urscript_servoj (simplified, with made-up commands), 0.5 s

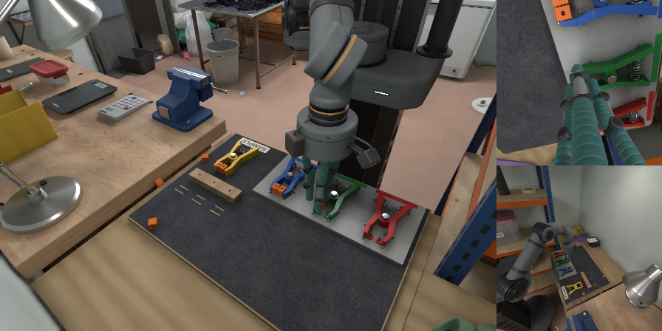R joints 70 -103 48 78 -17 63 78, 486 100 61, 0 0 -100, -88 -48 0, 21. Torso joints 763. Base. Camera 902 260 529, -59 -48 -65, -59 81 -7
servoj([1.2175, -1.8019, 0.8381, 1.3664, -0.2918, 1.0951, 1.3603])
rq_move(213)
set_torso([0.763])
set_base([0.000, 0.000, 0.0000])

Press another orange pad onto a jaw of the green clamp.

servoj([1.2232, -1.8070, 0.8567, 1.3690, -0.2837, 1.0695, 1.3678])
rq_move(237)
